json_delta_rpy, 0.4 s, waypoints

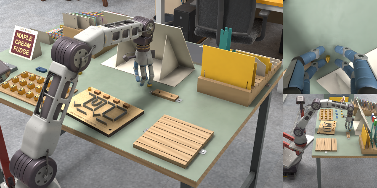R 880 202 876, -1 -1 -100, 14 99 -1, 23, tips 18 -19 147, 18 19 147, -18 20 147, -18 -20 146. Base. Camera 124 -1143 1758, 41 74 -53, 87 -50 -3

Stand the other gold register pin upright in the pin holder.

{"arm": {"position": {"x": -0.6, "y": -5.5, "z": -13.1}, "rotation": {"roll": 0.0, "pitch": -0.5, "yaw": -1.0}, "thumb": {"thumb_x": 0.0, "thumb_y": -0.2, "thumb_z": -0.3}, "index": {"index_x": 0.0, "index_y": -0.3, "index_z": -0.1}, "middle": {"middle_x": 0.0, "middle_y": 0.1, "middle_z": -0.1}, "ring": {"ring_x": 0.0, "ring_y": -0.1, "ring_z": -0.1}}, "base": {"forward": -0.1, "left": 0.1, "turn_left": 0.0}}
